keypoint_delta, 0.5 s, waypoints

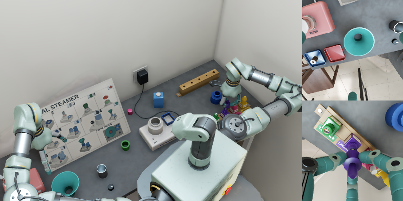R 346 1249 1010, 0 100 0, 72 0 69, 23, tips 0 -19 146, 17 9 146, -17 9 146. L -420 1093 649, 0 100 0, 70 0 72, 142, tips 0 82 147, 71 -41 147, -71 -41 147. Base. Camera 1378, -1 77 64, 100 2 0

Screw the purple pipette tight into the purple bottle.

R500535500511500511490500491t500508497i489495495m511494494 L500500500 B500500500
